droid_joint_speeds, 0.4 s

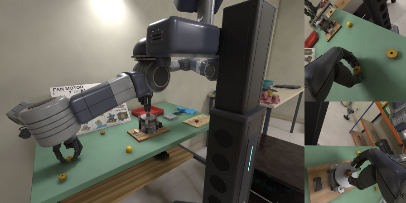R joints 15 96 -96 93 132 -65 -70, 319 63 143, -1 4 -100, -72 69 3, 29, tips 15 24 124, 24 68 125, 6 68 125, -10 42 57, -22 41 52. L joints 90 75 -94 69 108 -100 -121, 312 474 17, 0 0 -100, 21 98 0, 27, tips 15 -24 125, 24 -66 126, 6 -68 125, -10 -40 66, -21 -39 59. Torso joints 527. Base. Camera -312 503 388, 78 -58 -26, -60 -80 -2

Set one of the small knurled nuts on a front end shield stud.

[0.64, 0.24, 0.25, 0.37, 0.18, -0.12, 0.13, 0.59, 0.000, -0.002, 0.000, 0.000, 0.004, 0.000, 0.000, 0.004, 0.000, 0.000, -0.002, 0.012, 0.001, -0.001, 0.008, 0.00, 0.00, 0.00, 0.00, 0.00, 0.00, 0.00, 0.96, 0.000, -0.008, -0.001, 0.000, 0.012, -0.001, 0.000, 0.016, 0.000, 0.000, 0.000, 0.000, 0.000, 0.000, 0.000, -0.003, 0.000, 0.000, 0.000]
